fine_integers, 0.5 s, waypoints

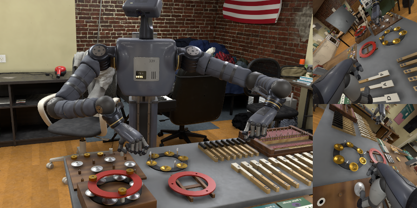R 510 -71 55, -2 1 -100, 37 93 0, 31, tips 16 16 107, 16 79 108, 6 44 74, -10 41 66, -21 39 59. L 559 385 132, 0 0 -100, -50 87 0, 31, tips 16 -15 107, 16 -79 108, 6 -44 74, -9 -40 66, -21 -39 59. Base. Camera 1655 -98 584, -96 9 -27, 9 100 3
50983,-7113,5531,-5953,-30604,-28,3057,1594,1557,10706,1584,7877,10754,620,4352,7381,-1018,4050,6591,-2113,3893,5920,55914,38475,13170,-8092,30330,-59,3094,1577,-1528,10709,1572,-7883,10790,609,-4359,7376,-945,-4016,6561,-2146,-3923,5947,0,0,0

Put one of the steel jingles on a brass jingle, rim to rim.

51410,-8308,4689,-5965,-30596,5,3102,1537,1538,10734,1533,7929,10851,621,4358,7335,-1022,4048,6604,-2069,3900,5922,55920,38497,13159,-8091,30331,-53,3059,1568,-1503,10694,1545,-7793,10788,610,-4346,7341,-947,-4029,6563,-2133,-3922,5952,-4,-1,-1
